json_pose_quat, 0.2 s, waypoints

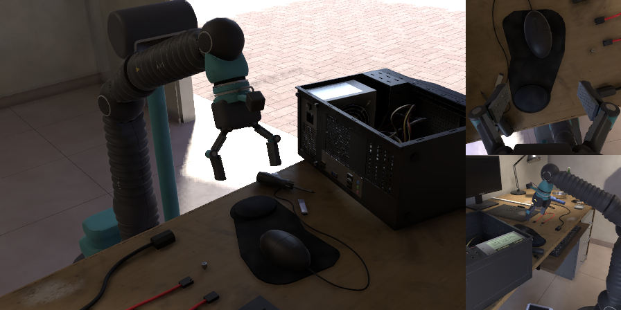R 497 27 116, 38 -10 -92, -21 -98 2, 96. Camera 1111 -455 546, -72 53 -45, 61 79 -6
{"arm": {"position": [0.497, 0.027, 0.116], "rotation": [0.032, 0.974, -0.101, 0.199], "gripper": 0.096}}

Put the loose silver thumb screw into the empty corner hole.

{"arm": {"position": [0.503, -0.028, 0.095], "rotation": [0.028, 0.975, -0.106, 0.191]}}
